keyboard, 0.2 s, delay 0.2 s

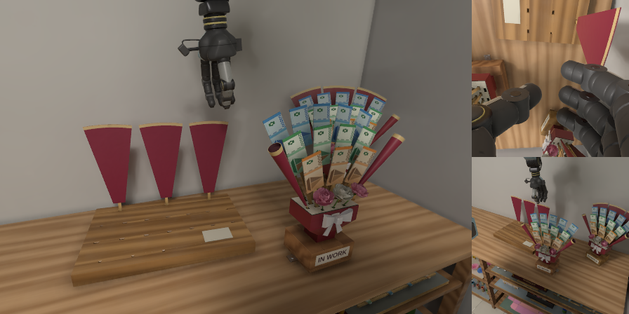R -33 85 735, 11 99 10, -33 -5 94, 18, tips 0 -22 175, 30 20 178, 0 20 178, -30 19 178. Base. Camera 490, 1 33 94, 100 -3 0

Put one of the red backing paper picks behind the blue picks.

> a15 f14 w24 e1 j3
